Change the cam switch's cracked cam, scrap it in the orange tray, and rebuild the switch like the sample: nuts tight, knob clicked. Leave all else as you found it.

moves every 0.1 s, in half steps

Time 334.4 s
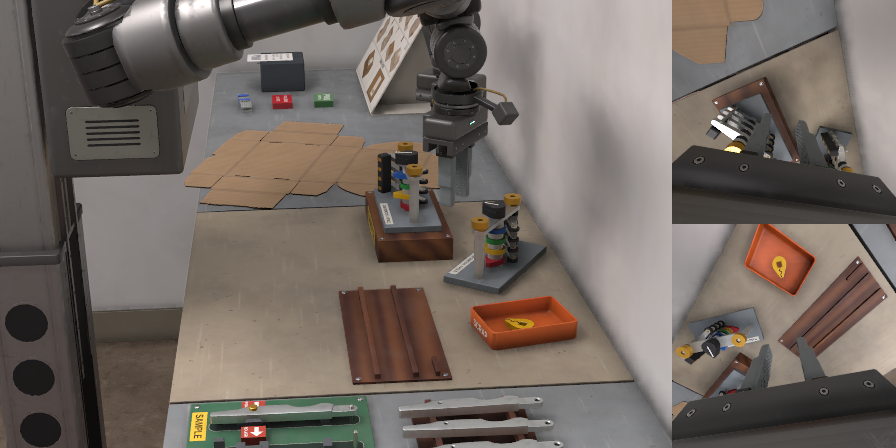C522 R536643621500600500447500415036e519552566 L543652709500600500586500448035e504553747

done
